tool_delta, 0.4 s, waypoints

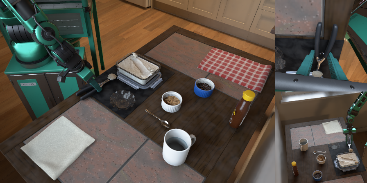R -199 726 758, 28 92 26, -68 0 73, 42. Camera 1506, 0 71 71, 100 0 0

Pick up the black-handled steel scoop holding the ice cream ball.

R496500491500500500494
